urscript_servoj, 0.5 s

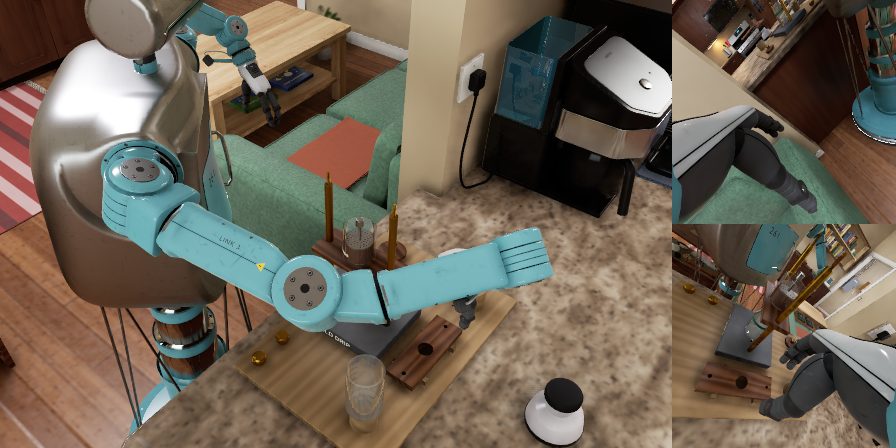R joints 79 39 -49 50 99 -111 -95, 518 -329 168, 0 2 -100, -33 94 2, 63, tips 15 7 124, 21 86 126, 4 86 126. L joints 77 119 -108 107 135 -48 -93, 200 509 34, 0 0 -100, -64 77 0, 96, tips 15 12 123, 21 -106 124, 4 -106 125. Torso joints 373. Base. Camera 277 -989 938, 6 75 -66, 100 -9 -1
servoj([1.3714, 0.6820, -0.8576, 0.8703, 1.7329, -1.9354, -1.6496]) # right
rq_move(87) # right
set_thumb([0.015, 0.007, 0.124]) # right
set_index([0.021, 0.086, 0.126]) # right
set_middle([0.004, 0.086, 0.126]) # right
servoj([1.3504, 2.0815, -1.8870, 1.8630, 2.3580, -0.8371, -1.6263]) # left
rq_move(0) # left
set_thumb([0.015, 0.012, 0.123]) # left
set_index([0.021, -0.106, 0.124]) # left
set_middle([0.004, -0.106, 0.125]) # left
set_torso([0.373])
set_base([0.000, 0.000, 0.0000])

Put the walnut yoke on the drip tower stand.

servoj([1.3647, 0.6248, -1.0912, 0.7957, 1.7647, -1.9595, -2.0331]) # right
rq_move(86) # right
servoj([1.3499, 2.0837, -1.8833, 1.8649, 2.3576, -0.8393, -1.6247]) # left
set_torso([0.371])
set_base([0.000, 0.000, -0.0002])
